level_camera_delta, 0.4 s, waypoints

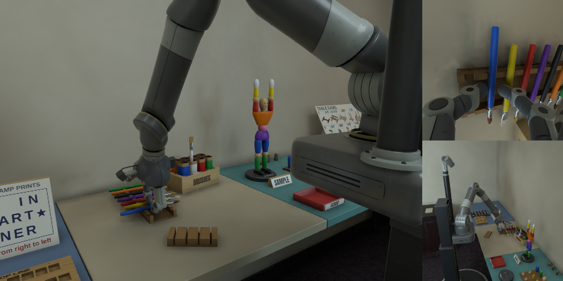R -175 363 843, -12 93 34, -52 -35 78, 17, tips 0 -21 176, 30 124 157, 0 19 178, -30 123 159. Base. Camera 403, 0 20 98, 100 0 0

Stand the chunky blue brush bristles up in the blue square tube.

R499505502501500501498t500502500i500500500m500497499r500504497 B500500500
